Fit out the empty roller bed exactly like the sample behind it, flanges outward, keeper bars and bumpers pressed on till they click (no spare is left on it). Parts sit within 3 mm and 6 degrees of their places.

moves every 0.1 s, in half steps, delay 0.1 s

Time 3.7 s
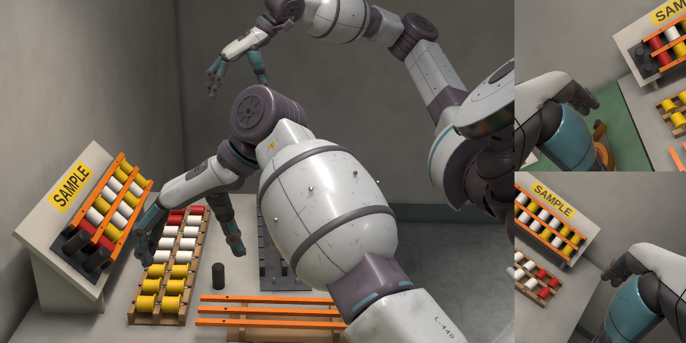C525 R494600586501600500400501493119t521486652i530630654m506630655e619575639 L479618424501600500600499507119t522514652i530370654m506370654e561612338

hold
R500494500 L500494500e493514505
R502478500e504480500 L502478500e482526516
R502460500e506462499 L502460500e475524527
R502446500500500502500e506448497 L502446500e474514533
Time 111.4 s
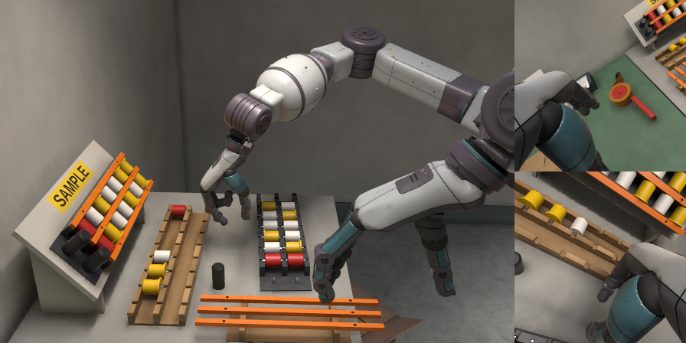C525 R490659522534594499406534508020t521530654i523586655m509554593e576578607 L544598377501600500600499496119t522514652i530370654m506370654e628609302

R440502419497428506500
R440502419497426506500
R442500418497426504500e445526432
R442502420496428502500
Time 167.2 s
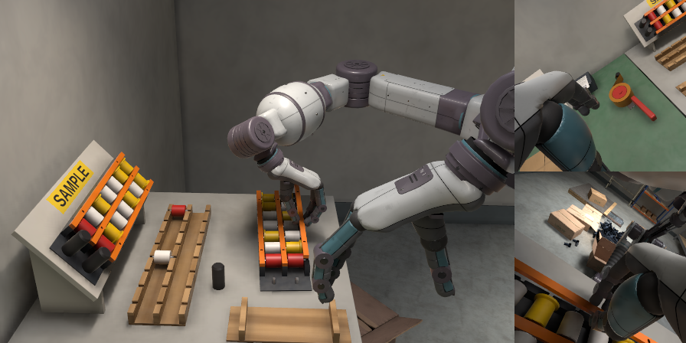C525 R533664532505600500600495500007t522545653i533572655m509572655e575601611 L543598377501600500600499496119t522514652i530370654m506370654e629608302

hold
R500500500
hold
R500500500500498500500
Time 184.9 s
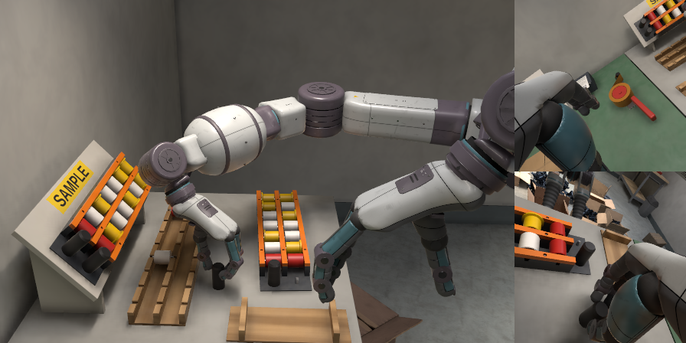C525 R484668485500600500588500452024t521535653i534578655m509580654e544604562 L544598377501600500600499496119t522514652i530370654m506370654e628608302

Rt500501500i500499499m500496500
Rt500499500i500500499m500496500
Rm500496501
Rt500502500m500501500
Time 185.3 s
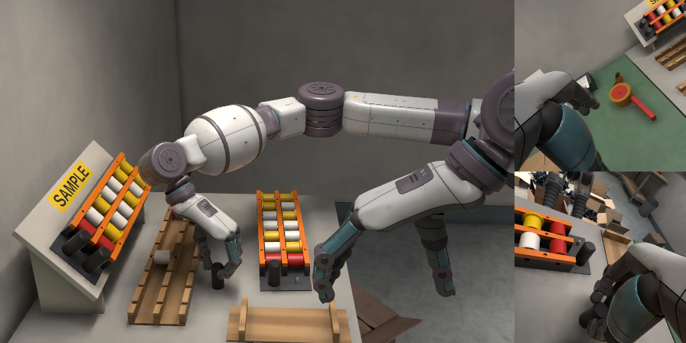C525 R484668485500600500588500452022t521534653i534577654m509576655e545604562 L543598377501600500600499496119t522514652i530370654m506370654e628608302

Rt501511498i499496499m500498499
R500498500t501513497i499495499m500497498
R500488500t501512497i499494499m500495498
R500470500t501512497i499493498m500494497
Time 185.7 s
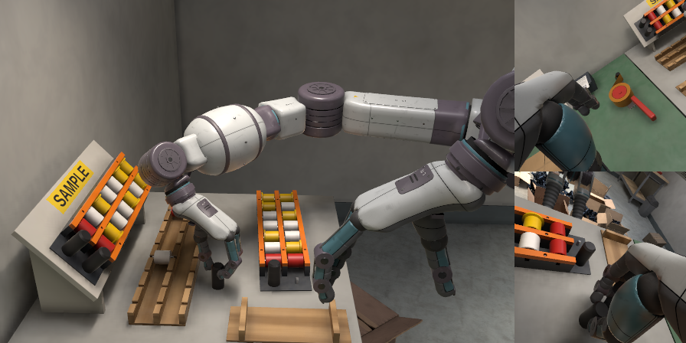C525 R484667485500600500588500452019t521538653i534577655m509577654e545603562 L543598377501600500600499496119t522514652i530370654m506370654e628608302

R500436500t501514496i499491497m500493497
R504410500500502500500t501515496e505454505
R512410501500506500500t501516495i498491497m499492497e510450517
R526432501500512500500t502517495e512462529
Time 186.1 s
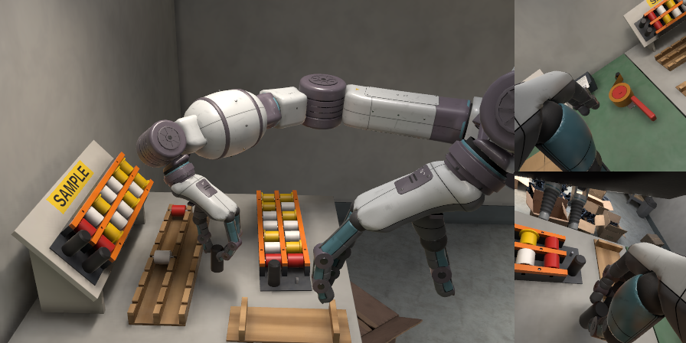C525 R485652485499600500587501450018t521538653i534576654m509576654e545596563 L543598377501600500600499496119t522514652i530370654m506370654e628609302

R545464503500522498500t502518495i498490497m499491497e525480559
R561484505500532498500t502519494e532492579
R571502506498538498500t502522494i499488497m500490496e541498594
R573500505498538498500t502522493i498488496e545496591
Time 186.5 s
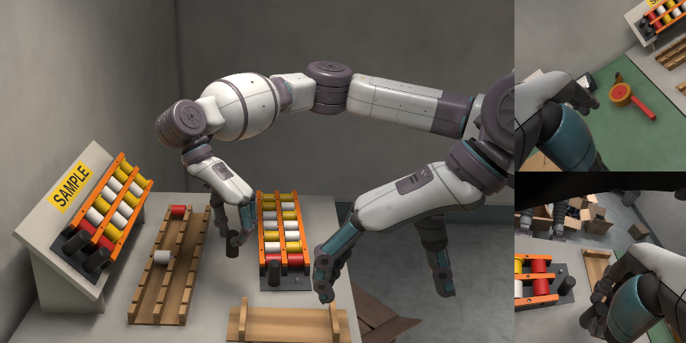C525 R496647486499600501575501434017t521538653i534576654m508576654e552593577 L543598377501600500600499496119t522514652i530370654m506370654e629608302

R575502505498538498500e549496589
R577500503498538498500e548494581
R575500503498540498500e552494580
R575502505498540498500e553492574
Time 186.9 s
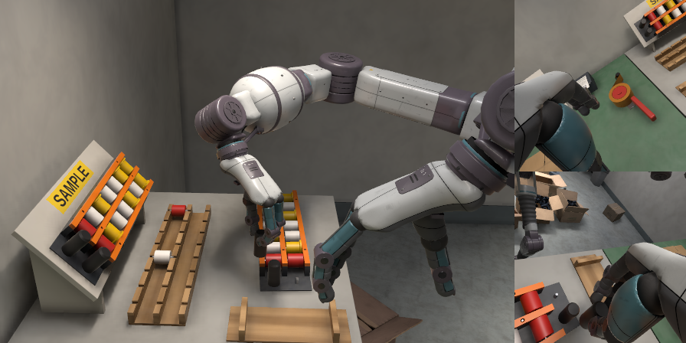C525 R511647486499600501554502416017t521538653i533576654m509576654e561591593 L544598377501600500600499496119t522514652i530370654m506370654e629608302

R573504505496538498500e555490570
R571508504496536500500
R559534503498530498500
R540556501498520498500
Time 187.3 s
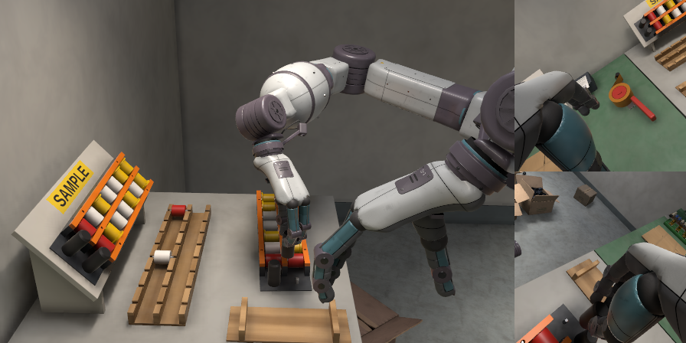C525 R525650487499600501532501405017t521538653i533576654m509576654e571589606 L544598377501600500600499496119t522514652i530370654m506370654e628609302

R518562500498510498500e510522517
R504546502
R500524500
hold
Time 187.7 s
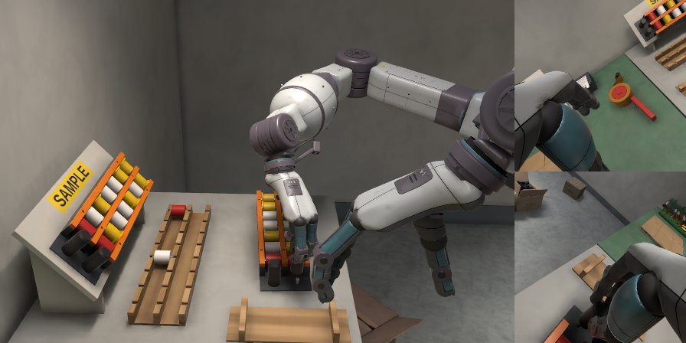C525 R528659487500600500528500404017t521538653i533576654m509576654e573592608 L543598377501600500600499496119t522514652i530370654m506370654e628609302

hold
hold
R498500502500500498500
R498502502499500494500
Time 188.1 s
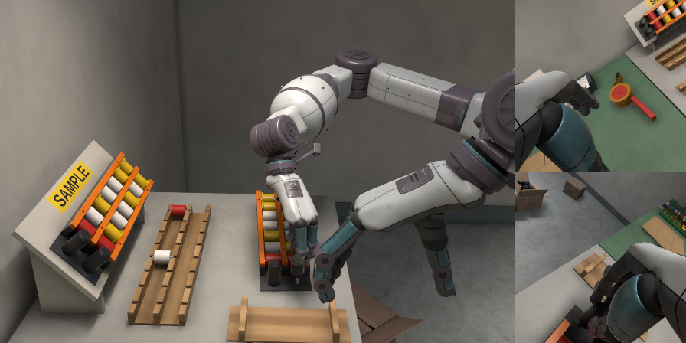C525 R528660487500600500528500404017t521538653i533576654m509576654e573593608 L543598377501600500600499496119t522514652i530370654m506370654e628609302

R498508502499500492500
R498514502
R500520502
R500524500
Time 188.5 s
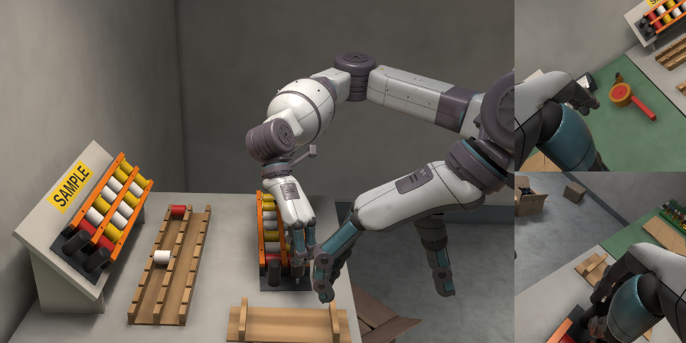C525 R528662488504600499528498404017t521538653i533576654m509576654e572595607 L543598377501600500600499496119t522514652i530370654m506370654e628609302

R500522500
R500518500
R500512500
R500508500e500498500
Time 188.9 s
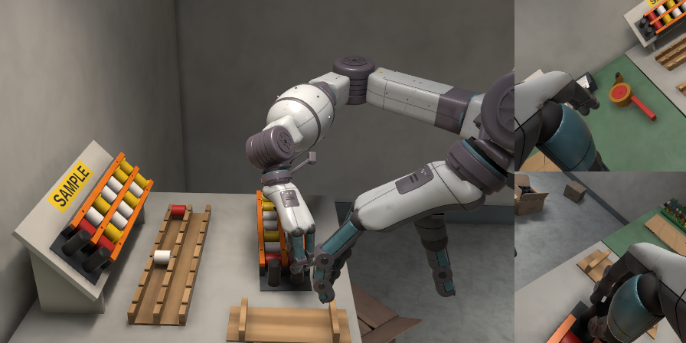C525 R528666487504600499528498404017t521538653i533576654m509576654e572598607 L543598377501600500600499496119t522514652i530370654m506370654e628609302

R500510502e500500500
R500514502e500502500
R500520502e498510498
R500524500e498506498
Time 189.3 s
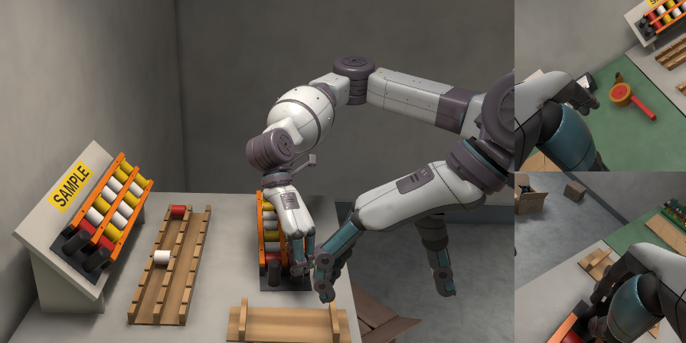C525 R528667487504600499528498404017t521538653i533576654m509575654e572597607 L544598377501600500600499496119t522514652i530370654m506370654e628608302

R500526502
R500526502
hold
hold
R498522504
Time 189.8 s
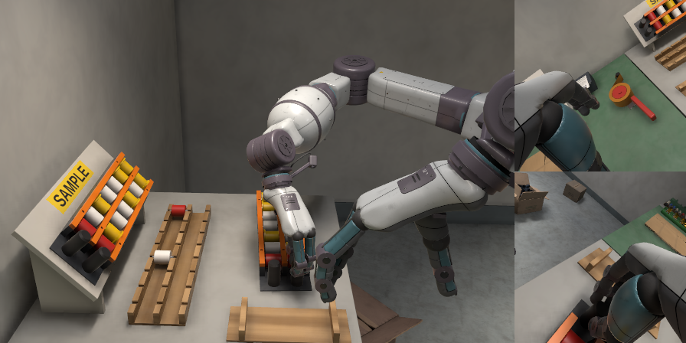C525 R528667487503600499528498404017t521538652i533576654m509575653e571597607 L544598377501600500600499496119t522514652i530370654m506370654e629608302

R500518504
R500508502
R500500502
R500496502
R500494502
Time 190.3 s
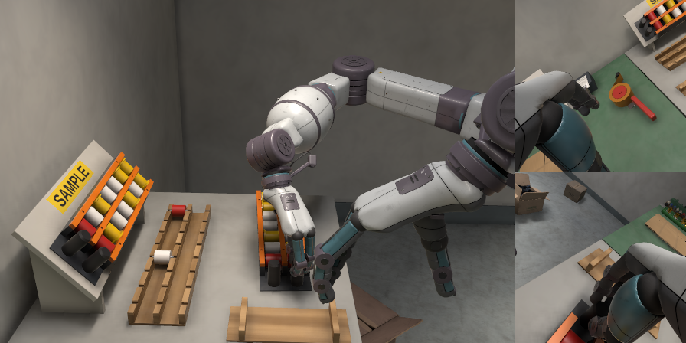C525 R528667487504600499528498404017t521538653i533576654m509576654e572597607 L543598377501600500600499496119t522514652i530370654m506370654e629608302

R500494502
hold
R500494502
hold
Rt502517495i499491497m500492496
R500496502t501506499i500497499m500497499
R500498502t500499500i500501500m500501500
hold
Rt500499500i499500500
Rt500499500i499500500m500500499
Rt500497500i500502500m500502500
Rt500494500i500507500m500507500
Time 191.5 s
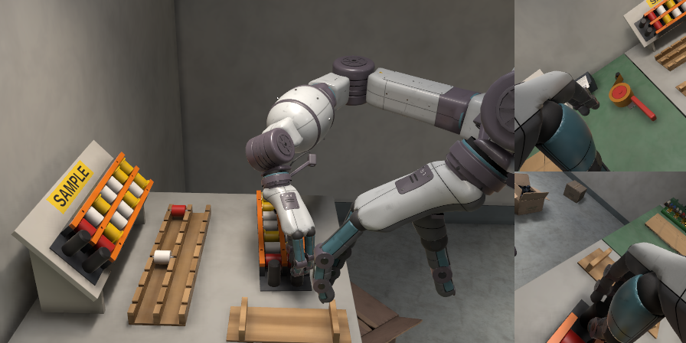C525 R528667487504600499528498404022t521536653i534579655m509578654e572597607 L543598377501600500600499496119t522514652i530370654m506370654e629608302

Ri500508499m500508500
Rt500497500i500505500m500506500
R500498500i500501500m500501500
R500488500t501500500
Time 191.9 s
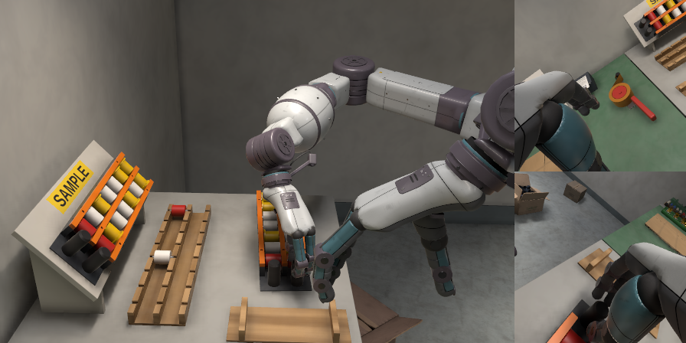C525 R528667488504600499528498404035t521531653i534586654m509586654e572597607 L543598377501600500600499496119t522514652i530370654m506370654e629608302

R500472500
R500444500e504472502
R500420504500502498500t500498500i500502500m500502500e509462507
R503418522500508500500t500494500i500506500m500506500e524458517
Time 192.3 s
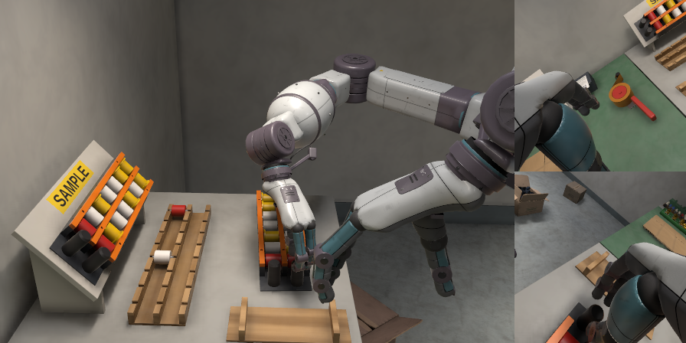C525 R528661488504600499528498404034t521531653i534586655m509585654e572595607 L543598377501600500600499496119t522514652i530370654m506370654e629608302

R505436546500516500500t500491500i500509500m500509500e545468539
R505456576500526500500t500489500i500510500m500511500e570480562
R506466596500534500500t500489500i500510500m500511500e587492574
R509472606500538500500t500488500i500511500m500511500e600500579
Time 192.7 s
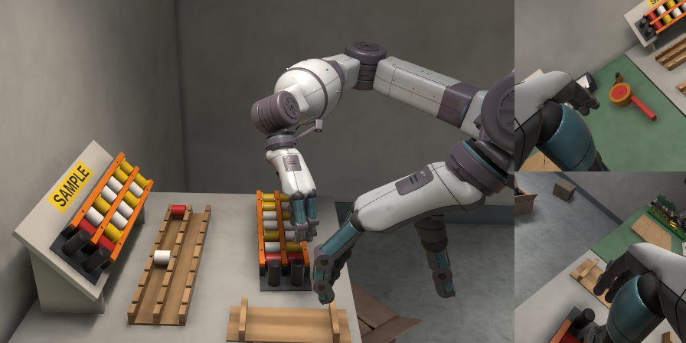C525 R529646498504600499514498401055t521521653i534596655m509596654e586588619 L543598377501600500600499496119t522514652i530370654m506370654e629608302

R509474606500538500500t500488500i500511500m500511500e603500572
R507474606502538502500t500489500i500511500m500511500e602504564
R506472604502538502500t500489500i500511500m500511500e601506556
R507472606502540500500t500490500i500510500m500510500e601510550
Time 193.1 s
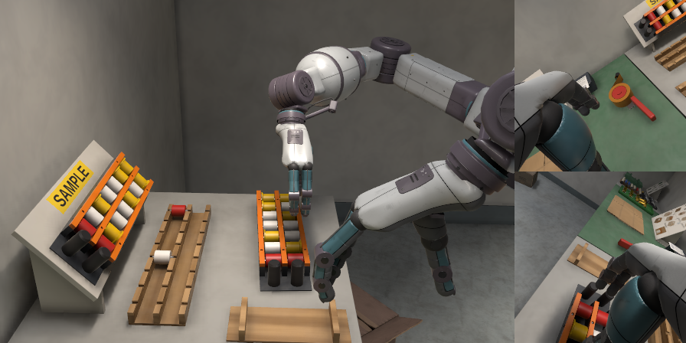C525 R530641520502600499487499401083t521506653i534610655m509610655e607589632 L543598377501600500600499496119t522514652i530370654m506370654e629608302

R509474606502540500500m500506500e600512544
R509472606502538500500
R507472606502538502500
R507474606504538500500
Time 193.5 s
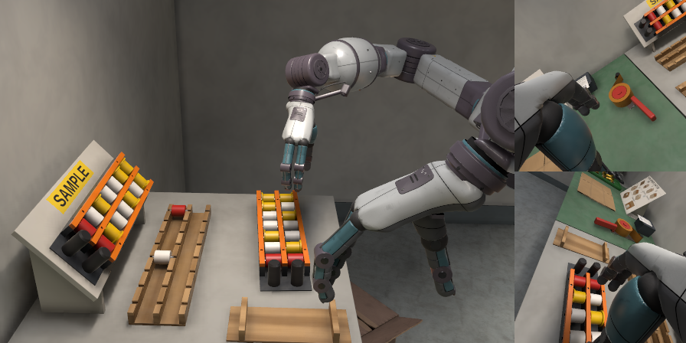C525 R532635542501600498460499409100t521498653i534618655m509618655e628593640 L544598377501600500600499496119t522514652i530370654m506370654e629609302

R507474606504538500500
R509474606502538500500
R508472604502538500500
R506474600504536500500
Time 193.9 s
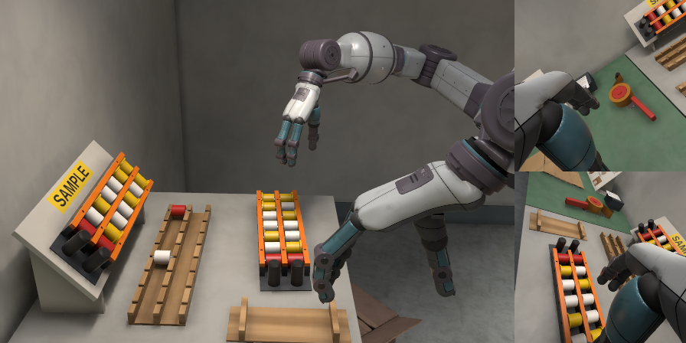C525 R534630561501600499439500421100t521498653i534618655m509618655e640597643 L543598377501600500600499496119t522514652i530370654m506370654e629609302

R505476590504532500500
R504484564502524500500
R502490536502514500500
hold
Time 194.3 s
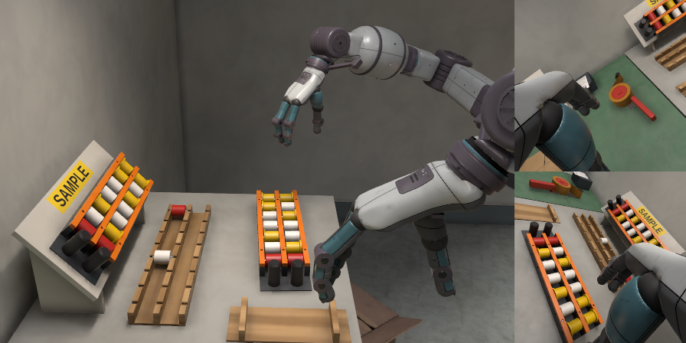C525 R535626579501600500422501437100t521498653i534618655m509618655e651601645 L544598377501600500600499496119t522514652i530370654m506370654e628609302

R498500502
hold
hold
hold
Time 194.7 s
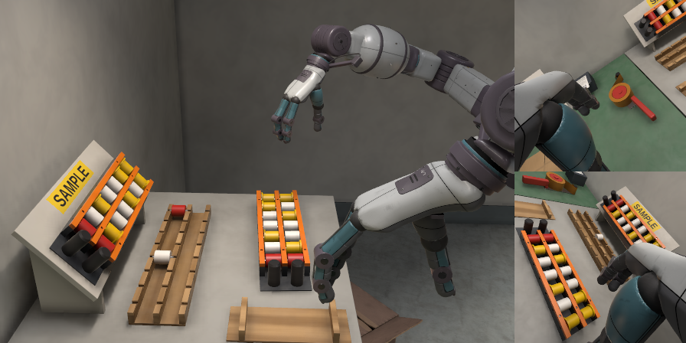C525 R535625581501600501421501439100t521498653i534618655m509618655e652602645 L543598377501600500600499496119t522514652i530370654m506370654e628609302

hold
hold
hold
hold
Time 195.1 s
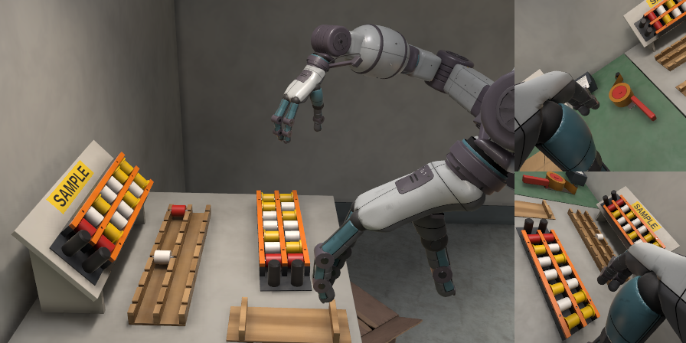C525 R535625581501600501421501439100t521498653i534618655m509618655e652601645 L543598377501600500600499496119t522514652i530370654m506370654e628609302

hold
hold
hold
hold
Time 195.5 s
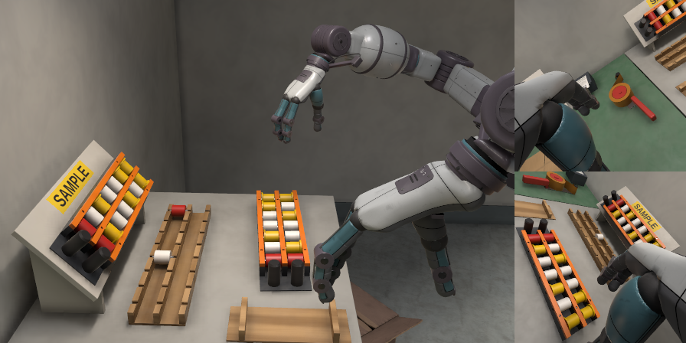C525 R535625581501600501421501439100t521498653i534618655m509618655e652601645 L543598377501600500600499496119t522514652i530370654m506370654e628609302

done
